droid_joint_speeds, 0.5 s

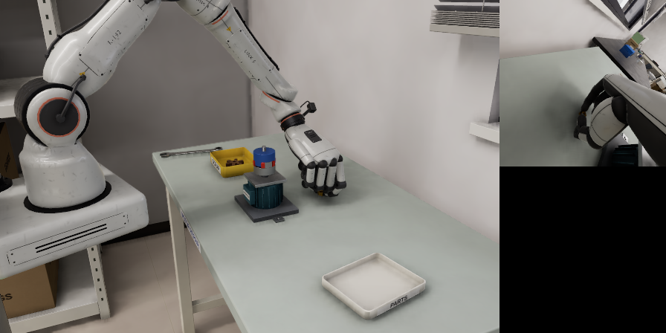R joints 4 41 99 -69 59 108, 638 -176 805, -1 -2 -100, 2 -100 2, 1, tips 24 50 154, 26 83 156, 9 62 94, -14 58 84, -30 58 76. Torso joints 526. Camera -153 -892 1314, 57 73 -37, 78 -62 -4

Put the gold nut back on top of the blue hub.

[0.01, -0.44, 0.28, 0.03, -0.09, -0.34, 1.00, 0.000, 0.002, -0.001, 0.002, -0.003, 0.000, 0.000, 0.001, -0.005, -0.001, 0.003, -0.004, -0.001, 0.002, -0.005, 0.000]
